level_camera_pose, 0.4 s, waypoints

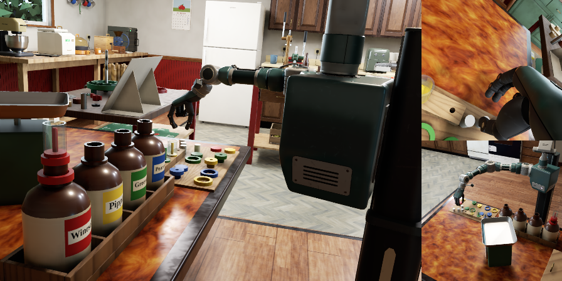R -88 323 1412, 1 100 -1, -95 1 30, 33, tips 15 23 124, 23 71 125, 6 71 125, -10 40 66, -21 39 59. Base. Camera 1202, 2 25 97, 100 -7 0
R478581603501600499405501530033t500500500i500500500m500500500r500500500l500500500 B500500500

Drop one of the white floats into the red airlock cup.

R480588613501600499406501535033l500500499
